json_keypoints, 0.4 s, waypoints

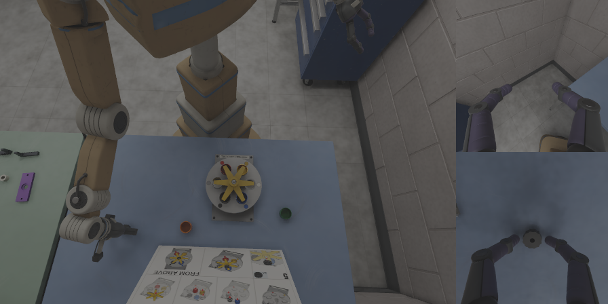R 253 -610 822, 0 0 -100, -78 -63 0, 43, tips 0 -30 146, 0 30 147. L 383 357 1089, 77 16 -61, 21 -98 0, 69, tips 0 43 146, 0 -42 147. Base. Camera 511 -361 1630, -26 24 -94, 68 73 0
{"right": {"points": [253.4, -610.8, 942.4, 278.0, -590.5, 822.5, 228.9, -630.2, 822.3], "thumb": [0.0, -29.7, 146.0], "index": [0.0, 30.1, 146.7]}, "left": {"points": [290.2, 336.9, 1162.9, 392.4, 313.3, 1089.6, 373.5, 400.1, 1089.2], "thumb": [0.0, 43.1, 146.2], "index": [0.0, -42.4, 146.8]}, "base": [0.0, 0.0, 0.000]}

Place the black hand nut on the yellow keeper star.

{"right": {"points": [253.1, -609.6, 937.8, 271.6, -594.7, 817.8, 235.2, -624.5, 817.7], "thumb": [0.0, -20.9, 145.9], "index": [0.0, 21.6, 146.7]}, "left": {"points": [289.9, 337.3, 1162.9, 392.1, 313.4, 1089.6, 373.2, 400.8, 1089.2], "thumb": [0.0, 43.8, 146.0], "index": [0.0, -42.7, 146.9]}}
